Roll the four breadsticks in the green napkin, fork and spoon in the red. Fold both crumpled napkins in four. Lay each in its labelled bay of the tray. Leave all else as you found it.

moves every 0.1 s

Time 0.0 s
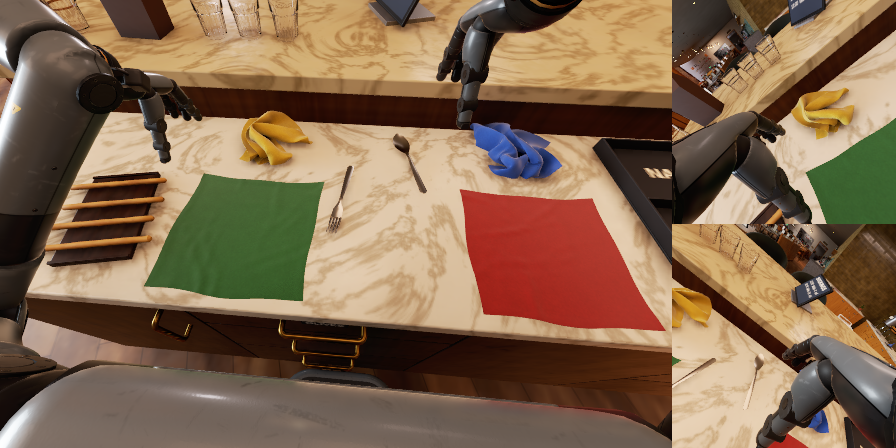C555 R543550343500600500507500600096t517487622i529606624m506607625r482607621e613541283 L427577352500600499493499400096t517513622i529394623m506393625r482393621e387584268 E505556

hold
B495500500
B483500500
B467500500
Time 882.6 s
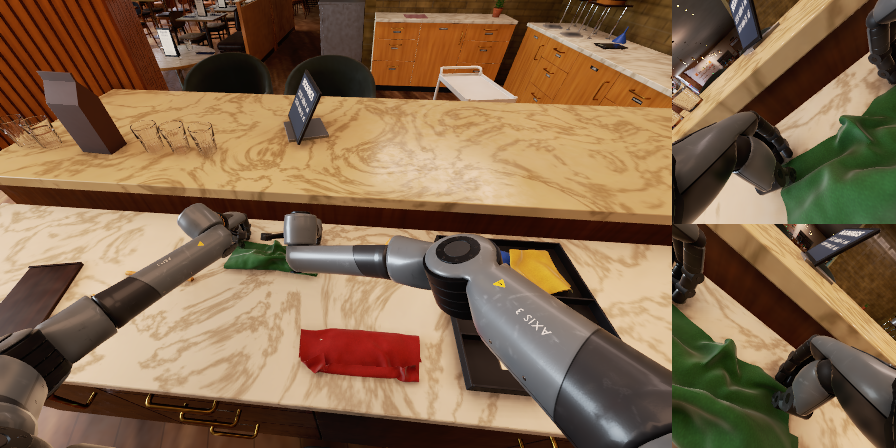C545 R477654381500600503507497600013t516531624i525560625m506561624r486560621e543575302 L428655384501600504493504400011t517468623i525440625m506440624r486440621e396593274 E506546

Rt501505500i499495500m500496500r500495500 Lt500496500i499505500m500505500r500505500
Rt501505500i499495500m500495500r500495500 Lt500496500i499506500m500505500r500505500
Rt500505500i499494500m500495500r500495500 Lt500496500i499506500m500505500r500505500
Rt500506500i499494499m500495500r500495500 Lt500496500i499506499m500505500r500505500
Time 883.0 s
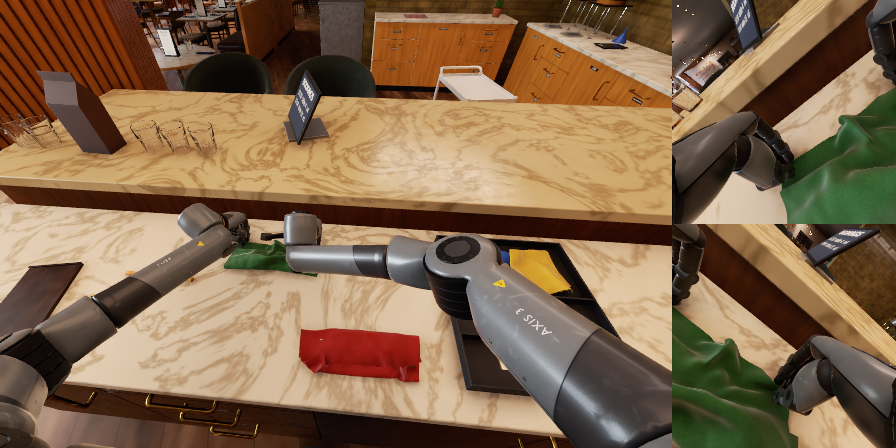C545 R477654381500600503507497600004t516534624i524555626m506555624r487554621e543575302 L428655384501600504493504400000t517463623i524446625m506447625r487446621e396593274 E506546

Rt500507499i499493498m500495500r500495500 Lt500496500i499506499m500505500r500505500
Rt501503499m500495500r500495500 Lt500496500m500505500r500505500
Rm500495500 Lt500495500
Rt501508498m500499499 Lt500494499
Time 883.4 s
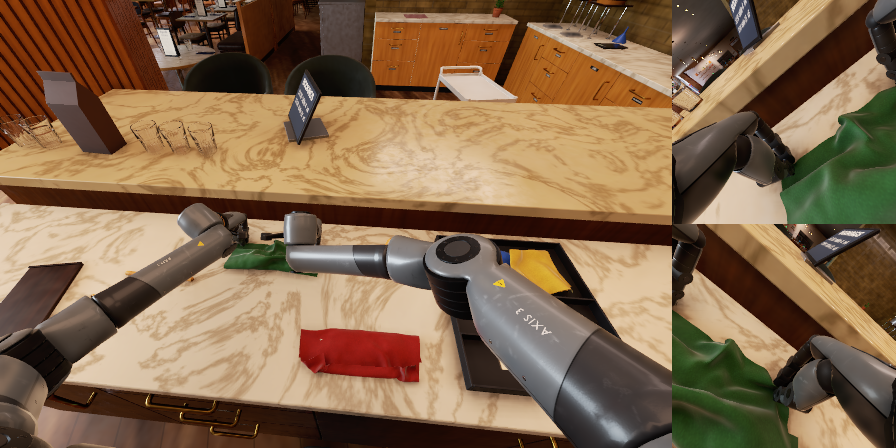C545 R477654381500600503507497600000t516536624i524551625m506551625r487549621e543575301 L428655384501600504493504400000t517462624i524451625m506451626r487452621e396593274 E506546

Rt502518495i499492497m500497498 Lt500493499
Rt503527489i499487494m500495496 Lt501492498i500503499m500504498
Rt504529488i499484493m500493496 Lt502483494i499509497m500506497
Lt503474489i499514494m500509495
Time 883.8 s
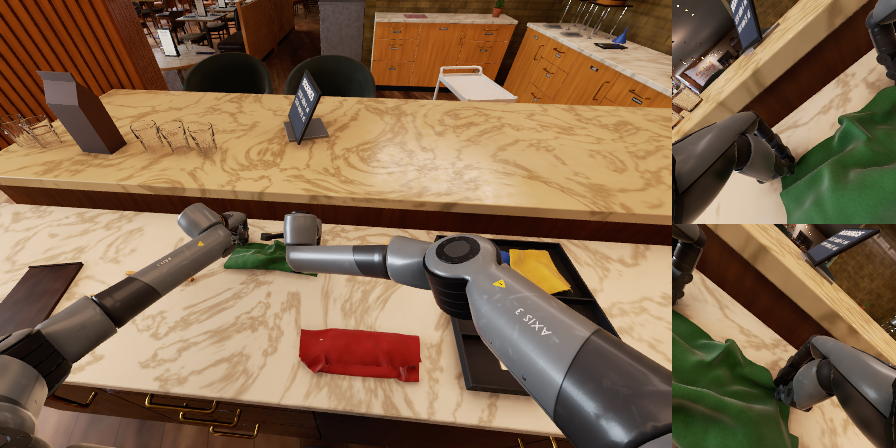C545 R477654381500600503507497600000t516538624i524551625m506551625r487548621e543575302 L428655384501600504493504400000t517459624i524450625m506451626r487452621e396593274 E506546

Lt504472487i499516493m500510494
hold
Rm500492496
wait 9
R501501500 L500499501
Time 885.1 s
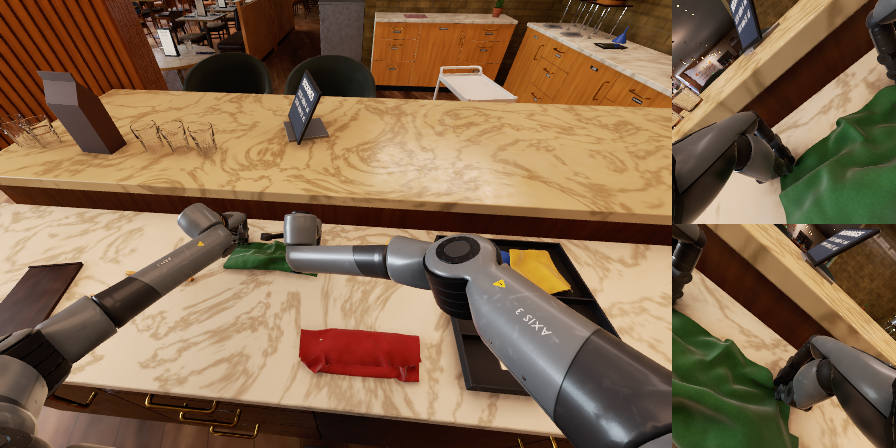C545 R477654381500600503507497600000t516539624i524551625m506551625r487548621e543575302 L428655384501600504493504400000t515457624i524451625m506451625r487452621e396593274 E506546

R501499500e502495501 L500498500
R501497499 L500496499
R501494498 L499494498
R501492497 L499493497
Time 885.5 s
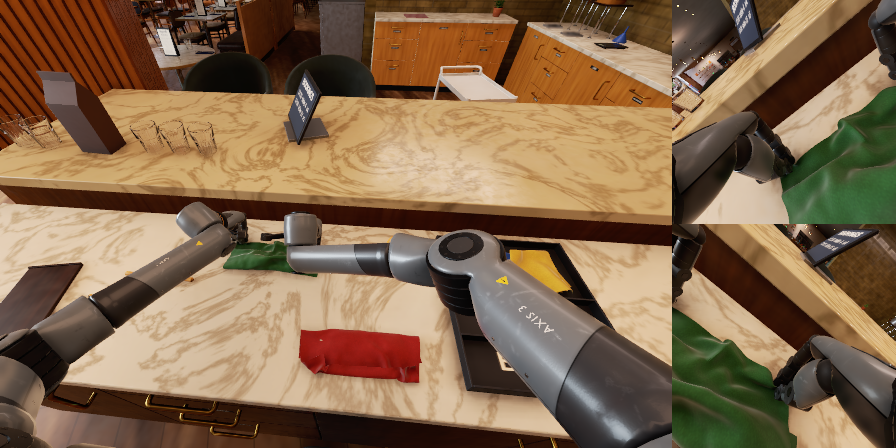C545 R478653380500600503507497600000t516539624i524551625m506551625r487548621e544573302 L428654383501600504493504400000t515457624i524451625m506451625r487452621e395593273 E506546

R501491497 L500492497
R501492497 L499493497
R501492497 L499493497
R500493497 L499493497
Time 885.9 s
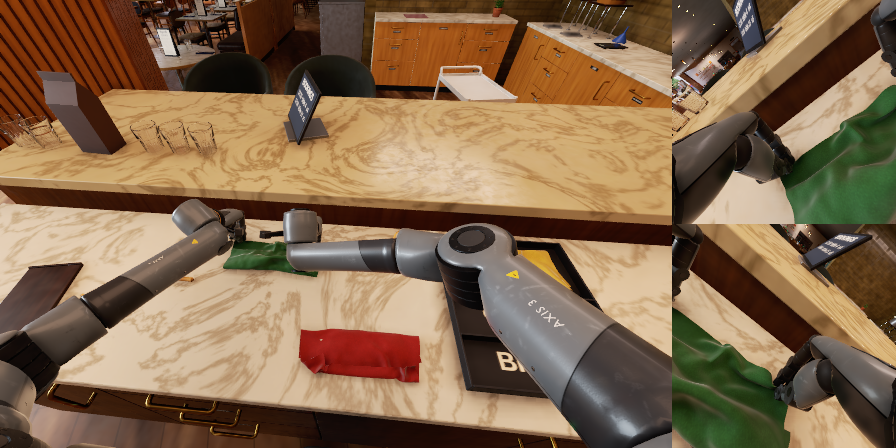C545 R478649379500600503507497600000t516539624i524551625m506551625r487548621e547571303 L427651382501600504493504400000t515457624i524451624m506451625r487452621e394592272 E506546

R501493498 L499493497
R501493497 L499493497
R500493497 L499493498
R500494498 L500494498
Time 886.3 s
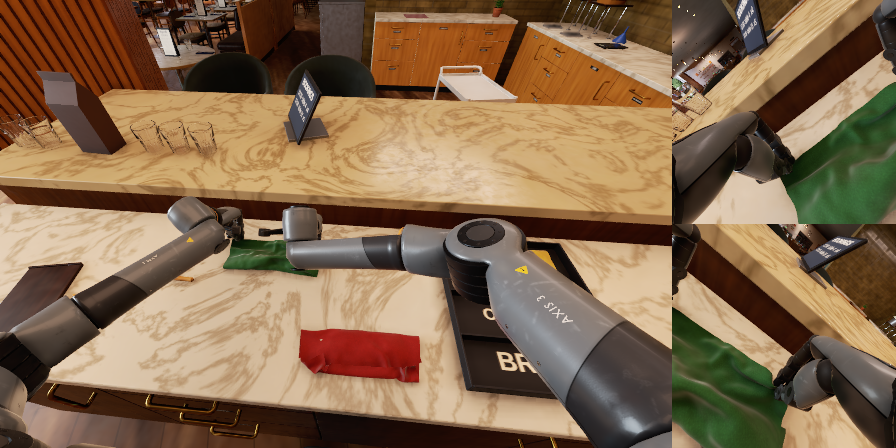C545 R478646378500600503507497600000t516539624i524551625m506551625r487548621e549570304 L427648381501600504493504400000t515457624i524451625m506451625r487452621e392590271 E506546

R501496499 L500496499
hold
hold
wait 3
R499500499
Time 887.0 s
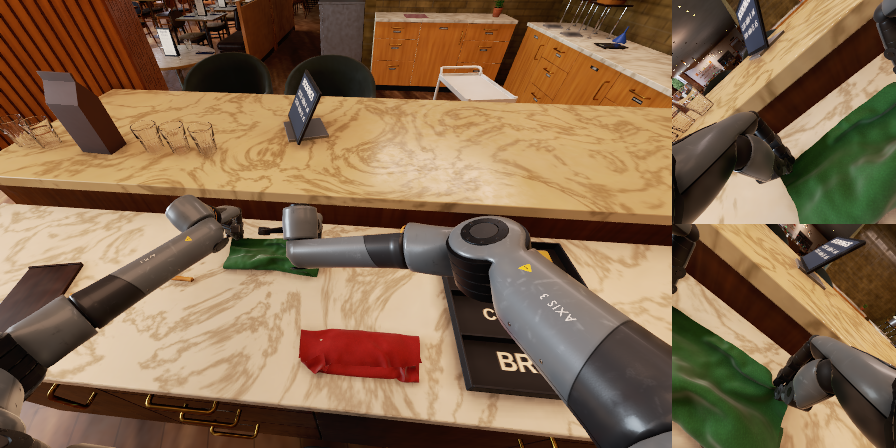C545 R478645378500600503507497600000t516539624i524551625m506551625r487548621e550569304 L427647381501600504493504400000t515457624i524451624m506451625r487452621e392590271 E506546

hold
hold
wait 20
R501497498 L500497498
R501494497 L499494496
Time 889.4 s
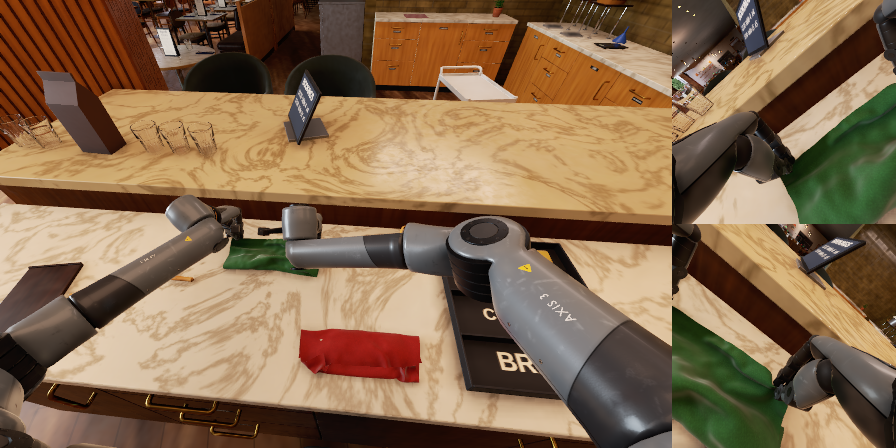C545 R478645377500600503507497600000t516539624i524551625m506551625r487548621e550569304 L427646380501600504493504400000t515457624i524451624m506451625r487452621e392590270 E506546

R501490495 L498491493e492492496
R502488492 L498489490
R501487490e509490503 L498487488
R501488489 L498487488
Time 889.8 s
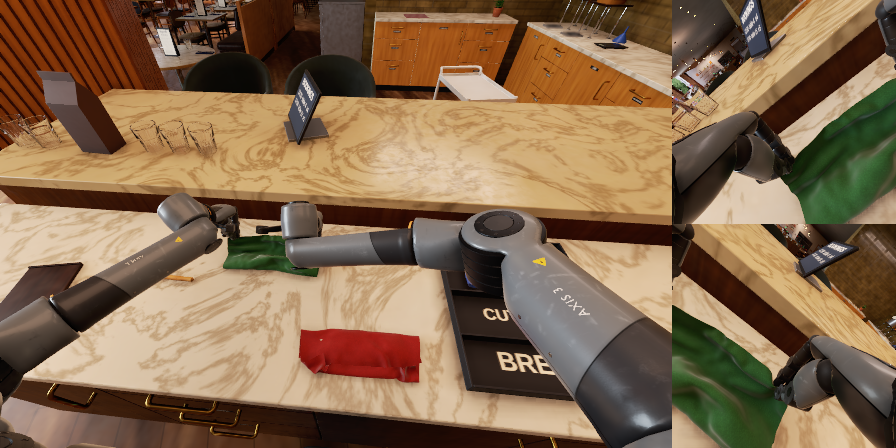C545 R479640374500600503507497600000t516539624i524551625m506551625r487548621e554566305 L426642376501600504493504400000t515457624i524451624m506451625r487452621e388586267 E506546

R501489488500500500500 L497488487
R501490487501500500500 L498490486
R500492487 L498492486501500500500
R500494486501500500500 L498494485
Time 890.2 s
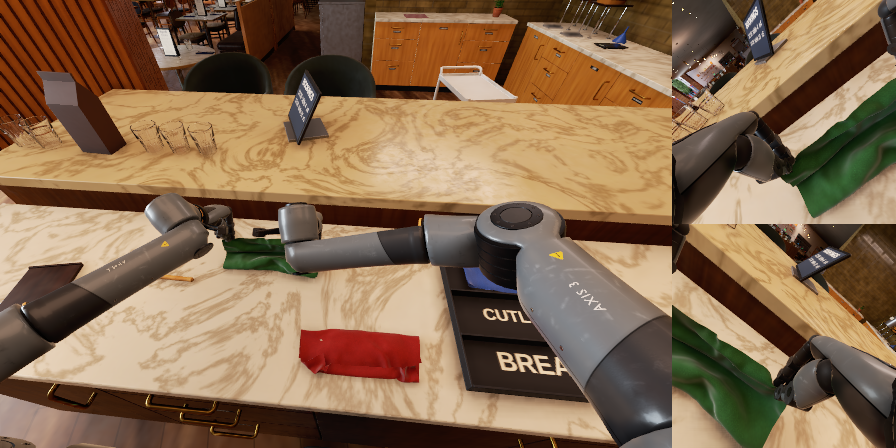C545 R479636369500600504507496600000t516539624i524551625m506551625r487548621e558564306 L425637371501600505493505400000t515457624i524451624m506451625r487452621e384583262 E506546

R499496484501500500500 L498496484501500500500
R499497483502500500500 L499497482502501500500
R499497482503500499500e505498500 L499497481503501500500
R498498479503500499500e502496501 L499497480503500500500
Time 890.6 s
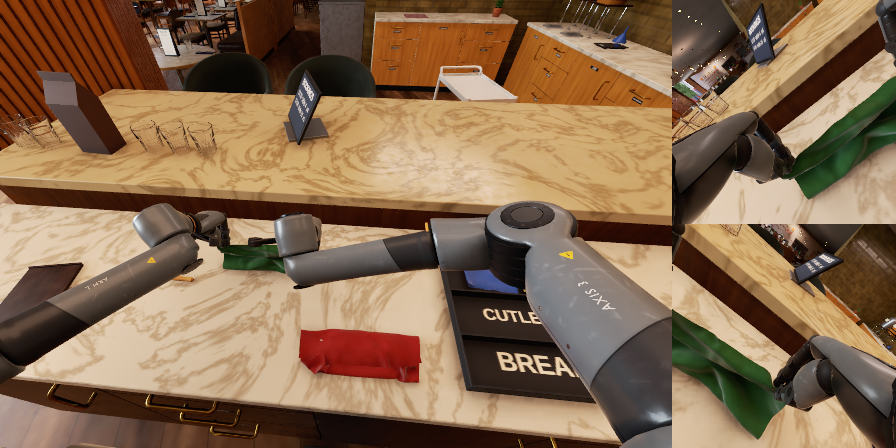C545 R479635362500600508507492599000t516539624i524551625m506551625r487548621e560564306 L424636363501600508492508401000t515457624i524451624m506451625r487452621e381581255 E506546

R498498479503500500500 L498498479503500499500
R498498479504500500500 L499499479504500499500
R498499479504500500500 L499500480504500500500
R498500480504500499500 L499501480504500500500
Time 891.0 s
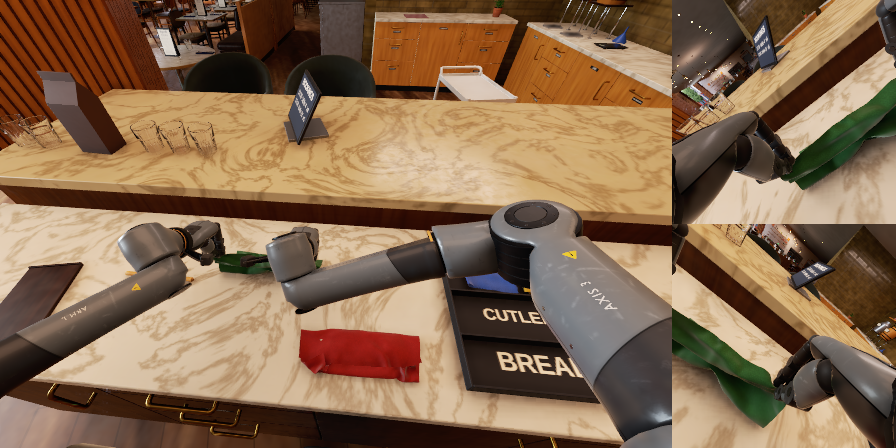C545 R478634353500599514507486599000t516539624i524551625m506551625r487548621e562564306 L424635355501599514493514401000t515457624i524451624m506451625r487452621e379580245 E506546

R499503480504500499500 L498503480504500500500
R498506480505500500500 L498506480505500499500
R498508481505500500500e496505499 L498509481506500499500
R498510481505500499500e494505499 L498511481505500500500
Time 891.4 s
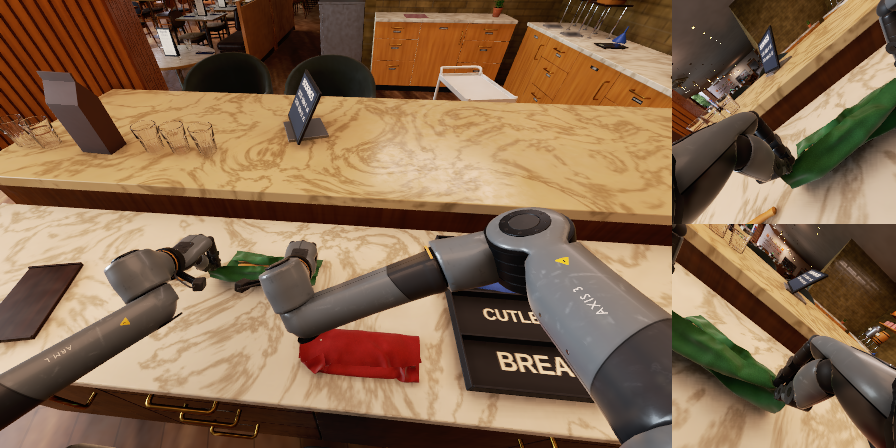C545 R477636345501598521507479598000t516539624i524551625m506551625r487548621e561566305 L423637346502598521493521403000t515457623i524451625m506451625r487452621e380583232 E506546

R498511482506500499500e494508498 L499512482505500500500
R499512483505500500500e494510498 L499513484505500500500
R499511486505500500500 L499512486505500500500
R499511487504500499500 L499512487505500499500
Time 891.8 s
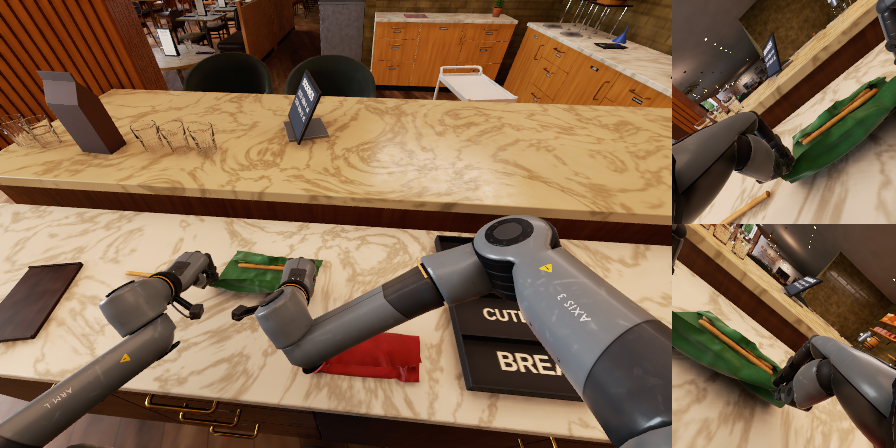C545 R477640338502596529507471596000t516539624i524551625m506551625r487548621e559570304 L422642340502596529493529404000t515457623i524451625m506451625r487452621e385588221 E506546

R499511489504500499500 L499511489504500499500
R499511490504500500500 L499511490504500500500
R499511490504500500500 L499511491504500500500
R500511492504500500500 L499512491503500499500
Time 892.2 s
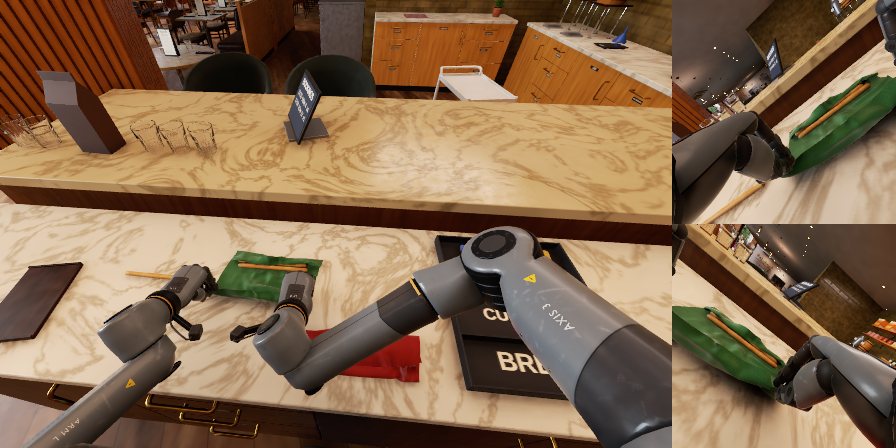C545 R476645333502594534507466594000t516539624i524551625m506551625r487548621e556574303 L422647335503594535493535406000t515457623i524451625m506451625r487452621e392593213 E506546

R500511493503500500500 L499511493503500499500
R500510494502500500500 L500510495503500500500
R500508496502500500500 L500508496
R500505498 L500506497501500500500
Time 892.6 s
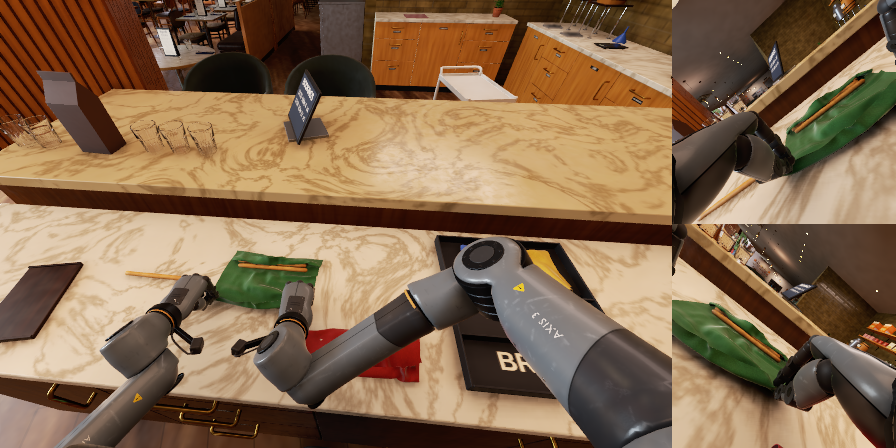C545 R476650331502592538507462592000t516539624i524551625m506551625r487548621e555577302 L422651333503592538493538408000t515457623i524451625m506451625r487452621e397597208 E506546

Re497499500
hold
R500500500
hold
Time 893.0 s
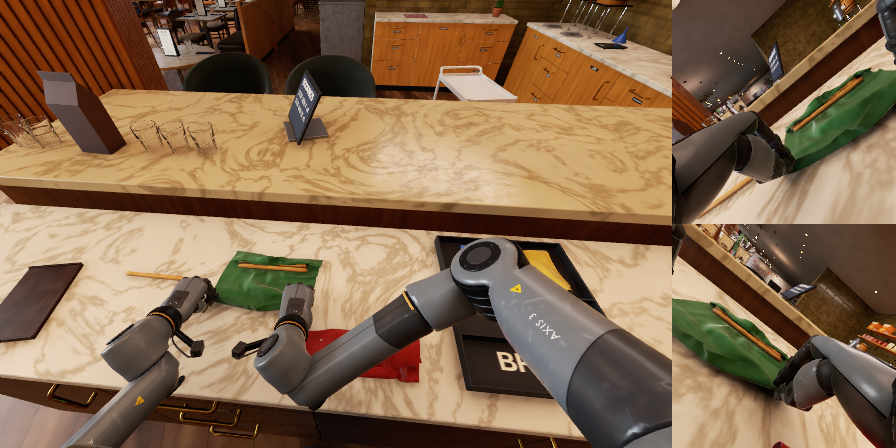C545 R476650331502592538507462592000t516539624i524551625m506551625r487548621e554577302 L422652333503592539493539408000t515457623i524451625m506451625r487452621e398598207 E506546

hold
hold
hold
L500499500
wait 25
L500500500499500500500
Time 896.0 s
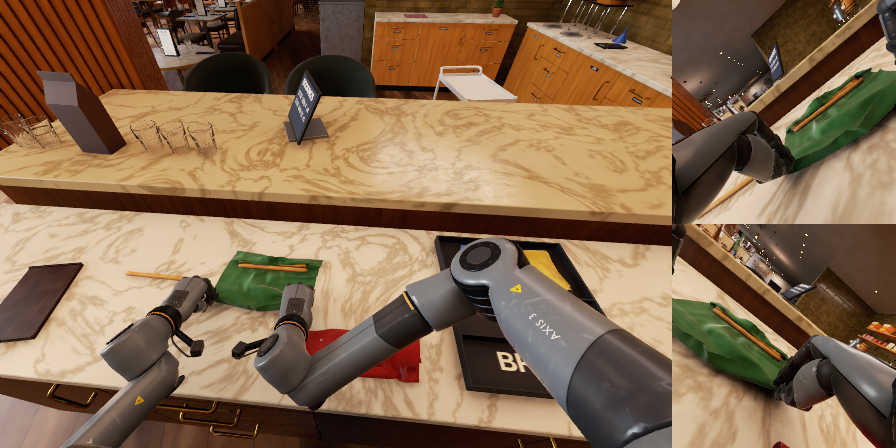C545 R476650331502592538507462592000t516539624i524551625m506551625r487548621e554577302 L422652333503592539493539408000t515457623i524451625m506451625r487452621e398598208 E506546

L500501499498500500500
L500501499497500500500
L500501499496500501500
L499501499496500501500
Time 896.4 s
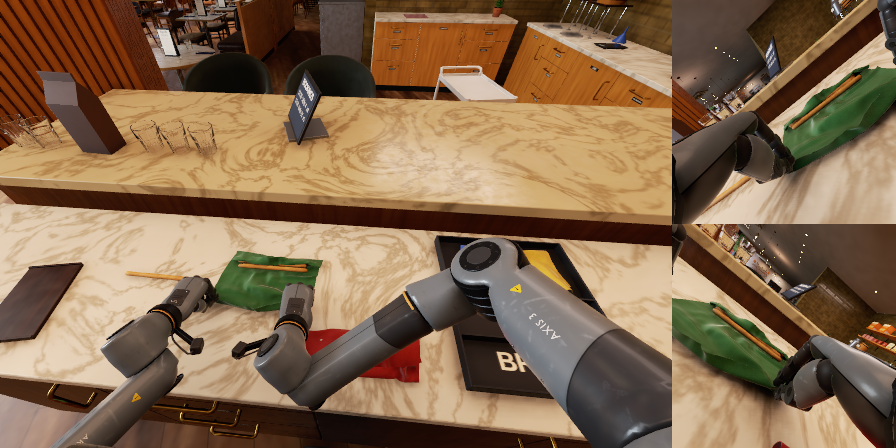C545 R476650331502592538507462592000t516539624i524551625m506551625r487548621e554577302 L422652332502594534493534406000t515457623i524451625m506451625r487452621e395596209 E506546

L499502499496500500500
L500501500496500500500e488491509
L501500500
hold
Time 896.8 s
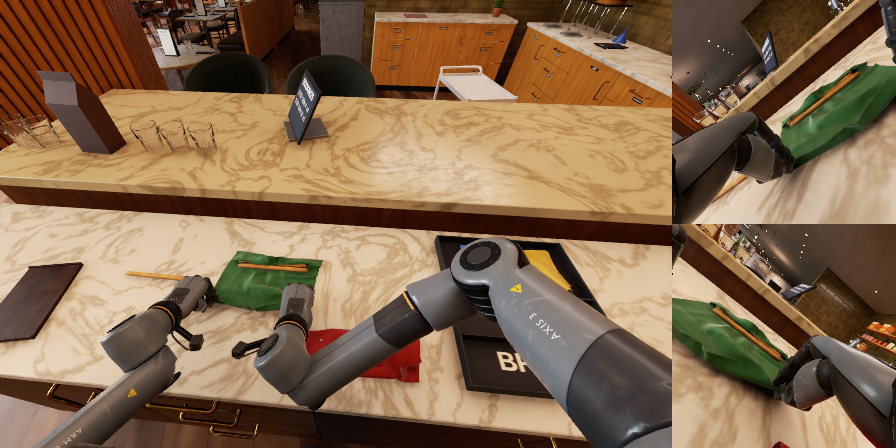C545 R476650331502592538507462592000t516539624i524551625m506551625r487548621e554577302 L422653332503595530493530405000t515457623i524451625m506451625r487452621e391592212 E506546

L500500500499500500500
hold
hold
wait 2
R500500500 Lt504478490i499512495m500507496r500499500
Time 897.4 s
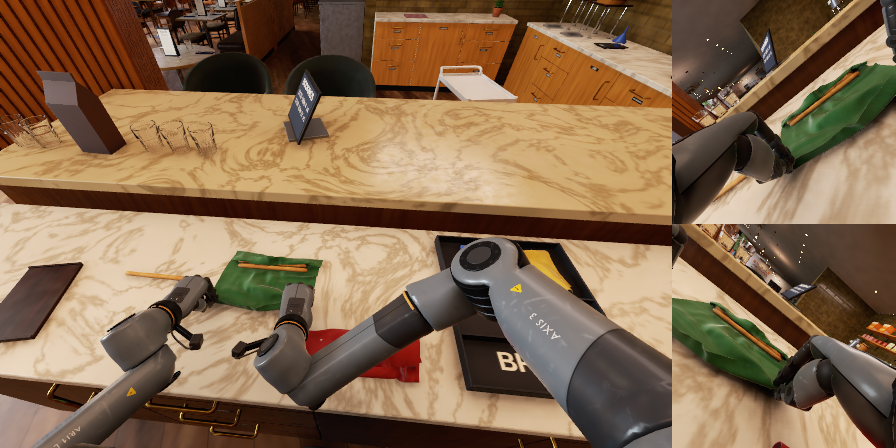C545 R476650331502592538507462592000t516539624i524551625m506551625r487548621e554577302 L421653332503596529493529405000t515457623i524451625m506451625r487452621e391592213 E506546

Lt503491496i500501499m500498498r499492500
Lt502508499i501490500m500493498r499488500
Lt501514501i501487501m500488500r499486500
Lt501515501m500486501r499490500
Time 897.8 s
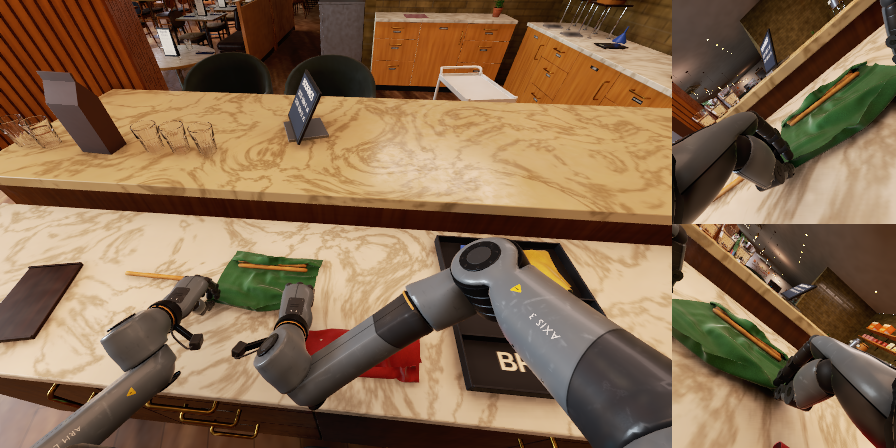C545 R476650331502592538507462592000t516539624i524551625m506551625r487548621e554577302 L421653332503596529493529405008t517466623i525440625m506442624r486439621e391592213 E506546

Lt500509501i501493500m500491501
Lt500503500
hold
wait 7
L499500499
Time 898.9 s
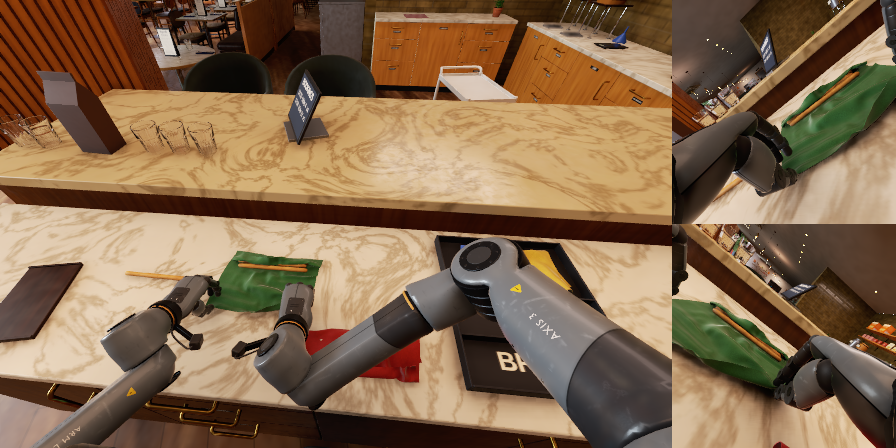C545 R476650331502592538507462592000t516539624i524551625m506551625r487548621e554577302 L421653332503596529493529405019t517471624i525436625m506436625r486436621e391592213 E506546

L499499498
L497498498
L495498499
L493498499
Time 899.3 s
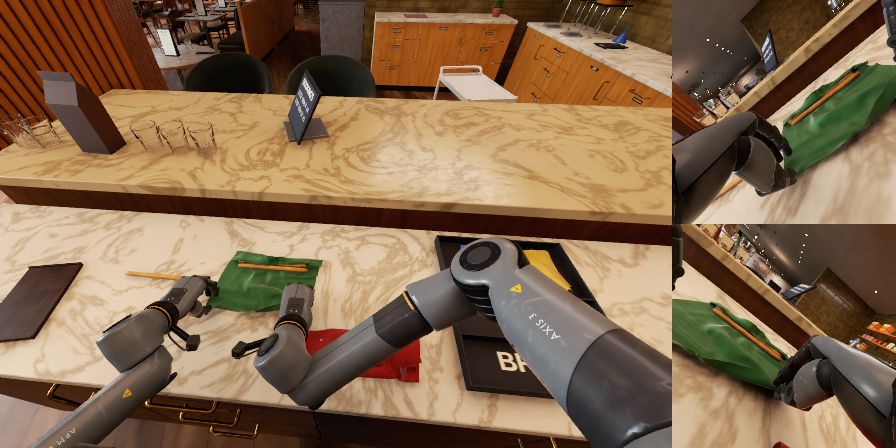C545 R476650331502592538507462592000t516539624i524551625m506551625r487548621e554577302 L420652331503596529493529405019t517471624i525436625m506436625r486436621e390591212 E506546

L492497499
L491496500
L489495502
L487495503
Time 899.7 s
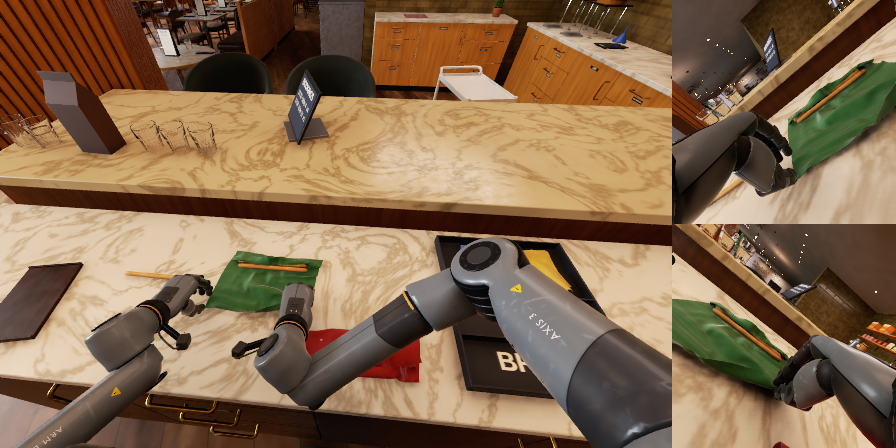C545 R476650331502592538507462592000t516539624i524551625m506551625r487548621e554577302 L416651331503596529493529405019t517471624i525436625m506436625r486436621e388588212 E506546

L486494505498500501500
L484492507496500501500
L482491510496500500500
L479491512495500500500
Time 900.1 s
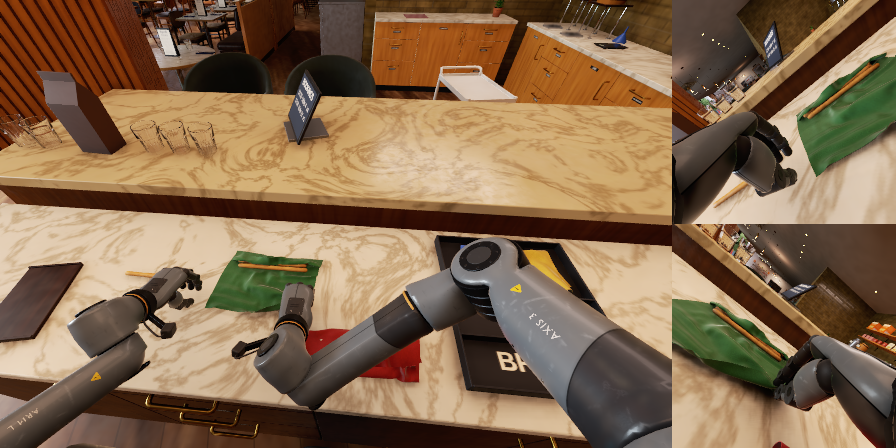C545 R476650331502592538507462592000t516539624i524551625m506551625r487548621e554577302 L409648334502597525493525403019t517471624i525436625m506436625r486436621e382580217 E506546

L478490513494500501500
L478489513493500501500
L479490513493500501500
L483491512495500501500
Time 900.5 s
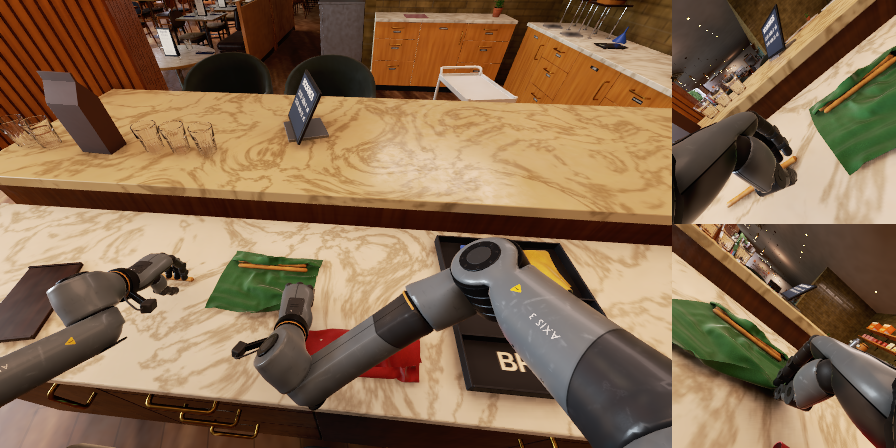C545 R476650331502592538507462592000t516539624i524551625m506551625r487548621e554577302 L399644339501599515493515401019t517471624i525436625m506436625r486436621e375564228 E506546

L488493508496500500500
L494497503
L498499501
hold
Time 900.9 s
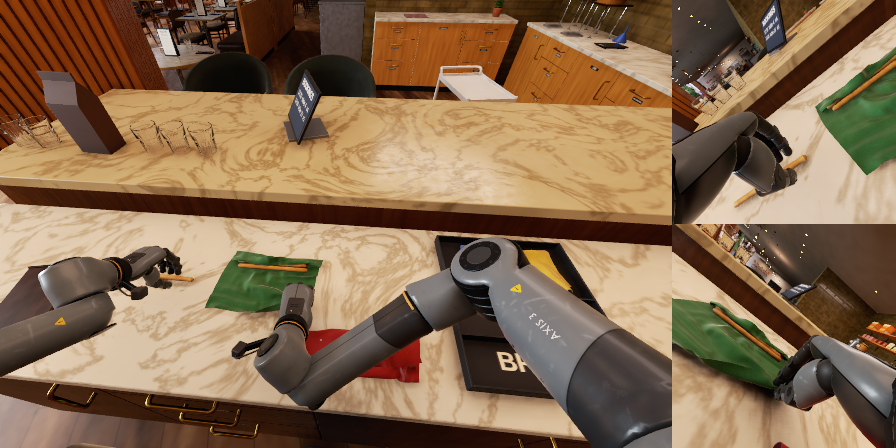C545 R476650331502592538507462592000t516539624i524551625m506551625r487548621e554577302 L396642341502599512493512401019t517471624i525436625m506436625r486436621e373558233 E506546

hold
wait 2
Lt500501500i500498500m500501499
Lt499509502i501488503m500508494r500504497
Lt499524502i502474502m500518477r501518485
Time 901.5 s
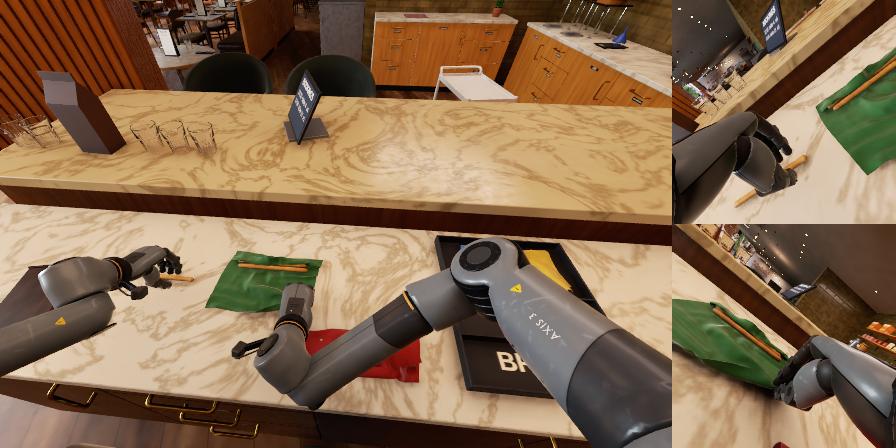C545 R476650331502592538507462592000t516539624i524551625m506551625r487548621e554577302 L396642341501599512493512401021t517473624i525432626m506438623r486437620e373558233 E506546

Lt500535499i503465499m500519462r502525464
Lt501531497i503471496m500511460r501518454
Lt501521496m500503477r500505465
Lm500501491r500500484
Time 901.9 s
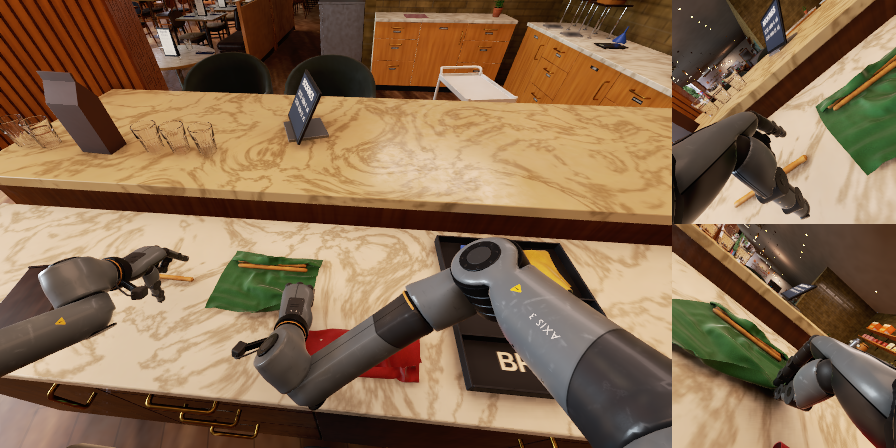C545 R476650331502592538507462592000t516539624i524551625m506551625r487548621e554577302 L396642341501599512493512401066t517509623i529397624m506457579r487461573e373558233 E506546

Lm500500496r500500495
Lr500500497
hold
hold
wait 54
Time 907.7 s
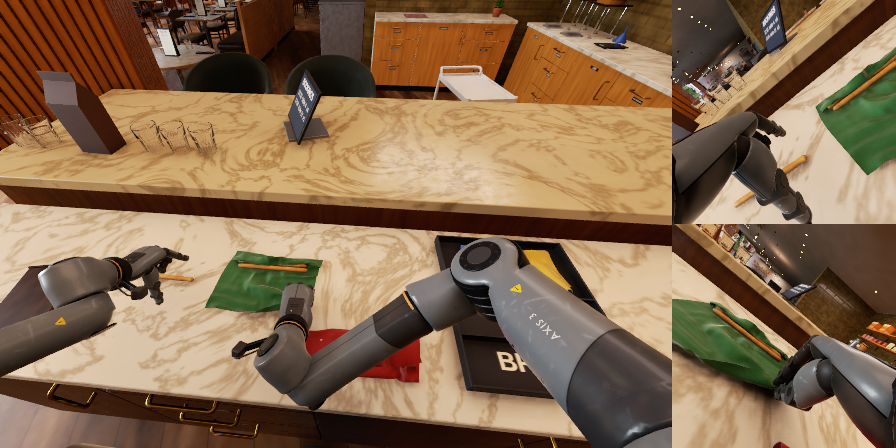C545 R476650331502592538507462592000t516539624i524551625m506551625r487548621e554577302 L396642341501599512493512401070t517513622i529396624m506457575r487460567e373558233 E506546

L498499501t500492502i500502501
L495499502499499500500t500487502i499507501
L491500504498498500500t500484499i499512501
L488501505498497500500t500487495i499512499
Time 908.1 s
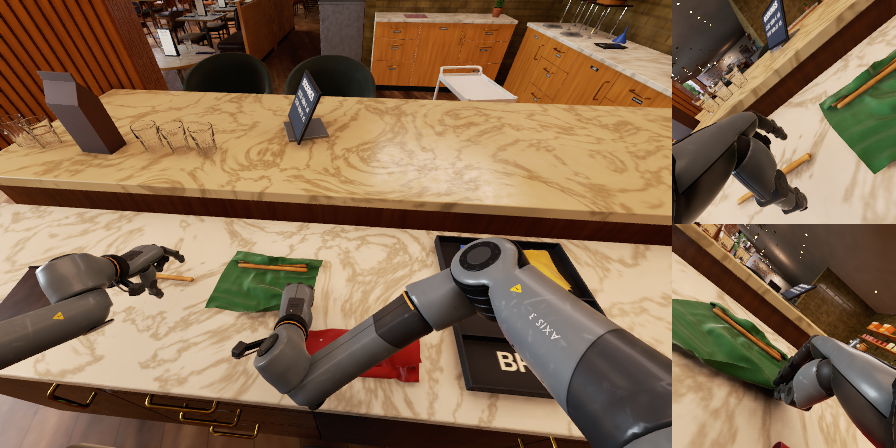C545 R476650331502592538507462592000t516539624i524551625m506551625r487548621e554577302 L393642342501599510495510401050t517498623i528406626m506457575r487460567e373556235 E506546

L486500506498497501500t500489490i499510495e499492511
L486501506498497501500t500488486i499510488e500491511
L486500507498497500500t500489489i499511485
L487500506498497500500t500490493i499510489
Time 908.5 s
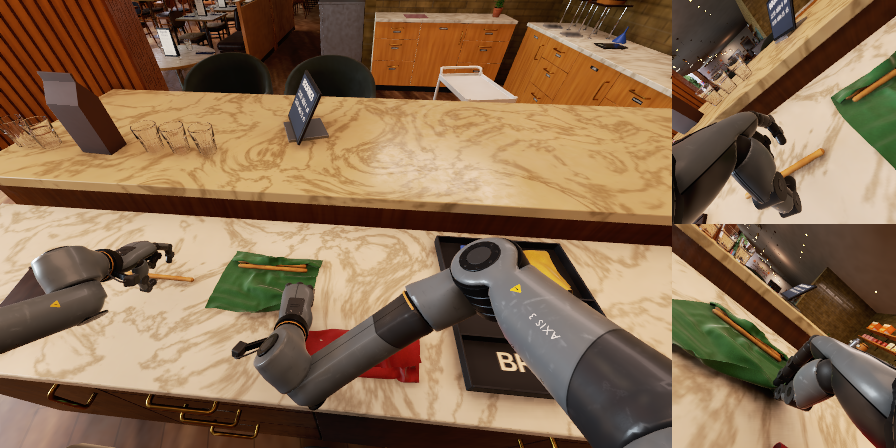C545 R476651331502592538507462592000t516539624i524551625m506551625r487548621e554577302 L386643345500600507499507400028t517483609i527422612m506457575r487460567e373553239 E506546

L487502505498497500500t500491498i499510495
L487502505498497500500t500495500i499510499
L488502505498497500500t500497500i500505500
L489502505i500504500
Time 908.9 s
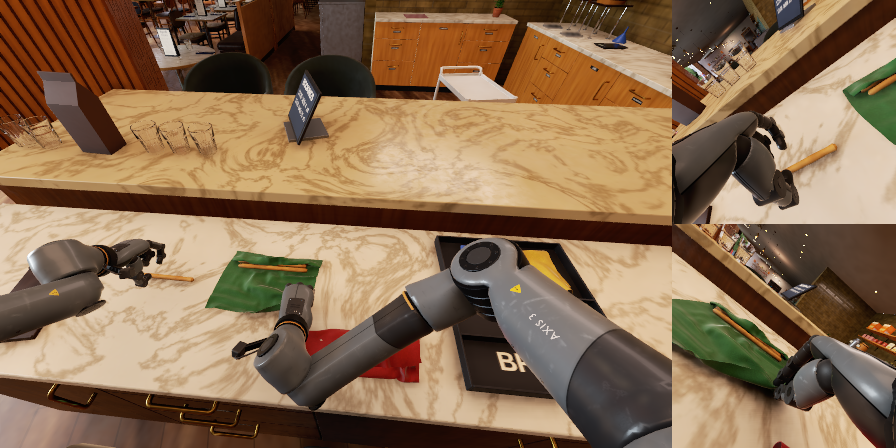C545 R476651331502592538507462592000t516539624i524551625m506551625r487548621e554577302 L381644347500600504504504400016t517477608i526431609m506457575r487460567e373551243 E506546

L489502505499498501500
L489502505498498501500t500499500
L489503504498498500500t500501499i500502499
L490503504499498500500t500497499i500504498m500500498r500499498
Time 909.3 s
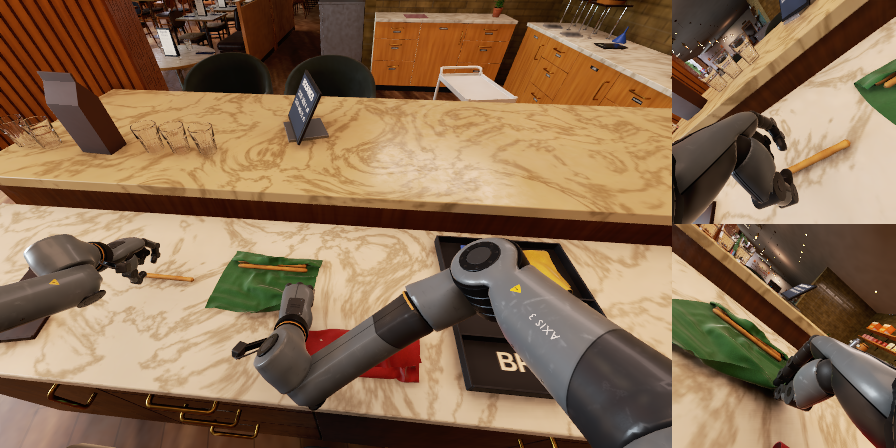C545 R476651331502592538507462592000t516539624i524551625m506551625r487548621e554577302 L376645349500600502506502400014t517476607i526434609m506457575r487460567e373552246 E506546

L491503503499498500500t500500499i500501500m500499500r500499500
L492503504t500498500i500501500m500500499r500500499
L491504503499499500500t500500501i500497501m500500501r500500501
L492504503
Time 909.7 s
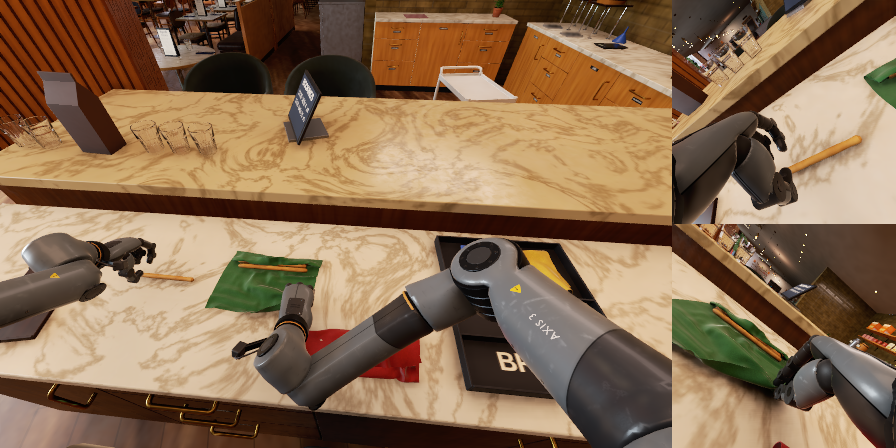C545 R476651331502592538507462592000t516539624i524551625m506551625r487548621e554577302 L372647350500600500508500400013t518475607i526434609m506456575r487460566e373553248 E506546

L493504503500499501500
L494504503
L493504502500499500500
L493505502
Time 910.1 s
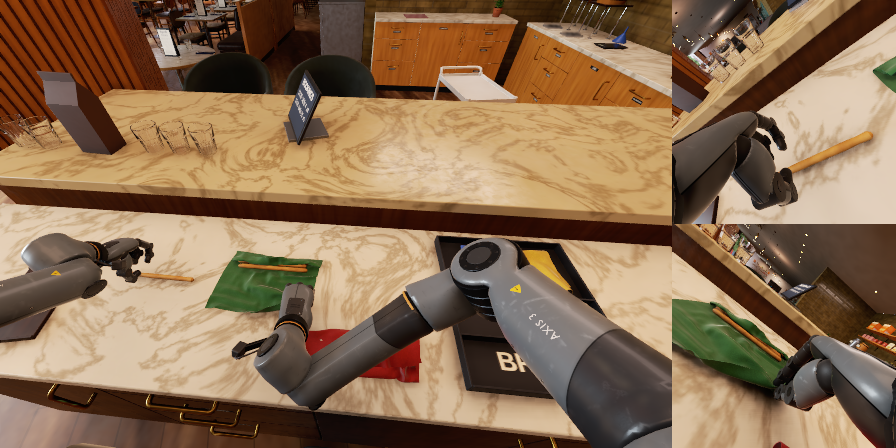C545 R476651331502592538507462592000t516539624i524551625m506551625r487548621e554577302 L369649351500600500509500400014t517475608i526433609m506456575r487459567e374555249 E506546

L494507502
L494510502
L494512502
L495513502
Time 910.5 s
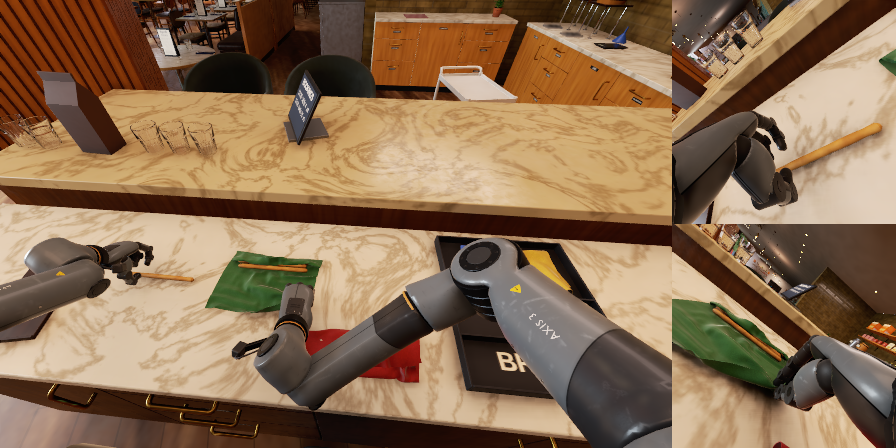C545 R476651331502592538507462592000t516539624i524551625m506551625r487548621e554577302 L367653352500600500509500400014t517475608i526433609m506456575r487459567e374559250 E506546

L497512501
L499510501
L499508500
L500507500
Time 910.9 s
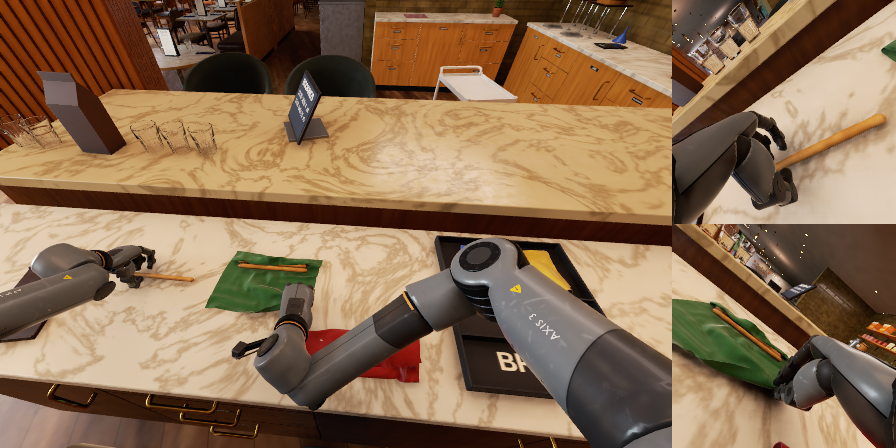C545 R476651331502592538507462592000t516539624i524551625m506551625r487548621e554577302 L366657352500600500509500400014t517475608i526433609m506456575r487459567e375563251 E506546

L500506500
L500506500
L500505500
L500504500
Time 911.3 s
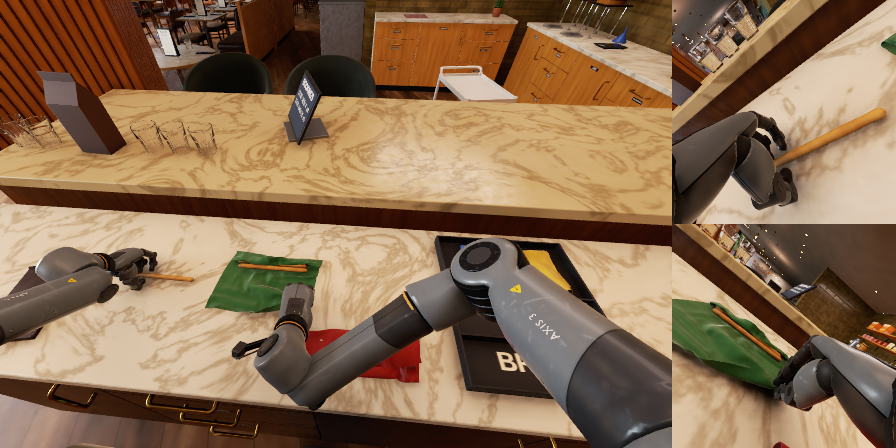C545 R476651331502592538507462592000t516539624i524551625m506551625r487548621e554577302 L366660352500600500509500400014t517475608i526433609m506456575r487459567e375566251 E506546

L500503500
hold
hold
Lt500495500i500505500
hold
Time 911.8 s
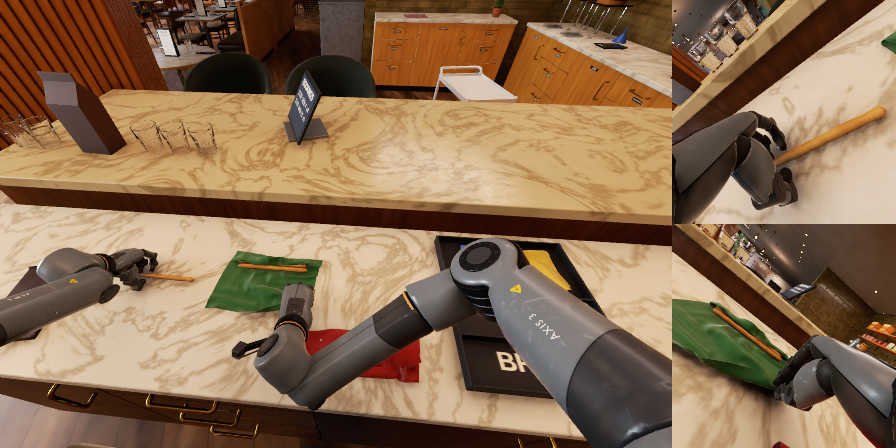C545 R476651331502592538507462592000t516539624i524551625m506551625r487548621e554577302 L366661352500600500509500400013t517475608i526433609m506456575r487459567e375567251 E506546

Li500505500
Li500505500
Lt500499500i500505500
Lt500499500i500505500
